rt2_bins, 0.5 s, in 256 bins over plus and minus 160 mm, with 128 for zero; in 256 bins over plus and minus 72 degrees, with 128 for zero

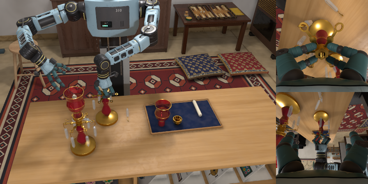R 470 -277 280, 6 64 -76, -100 8 -1, 112, tips 19 -75 126, 19 75 126, -19 75 126, -19 -75 126. L 496 -69 168, 0 0 -100, 84 54 0, 21, tips 19 18 109, 19 -19 108, -19 -19 109, -19 18 108. Base. Camera 1660 -7 1118, -78 8 -62, 10 100 1

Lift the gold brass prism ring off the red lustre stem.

0 128 128 128 128 128 128 0 128 133 131 128 123 131 128 123 131 128 133 131 128 128 128 128 128 128 239 128 128 128 128 128 128 128 128 128 128 128 128 128 128 128
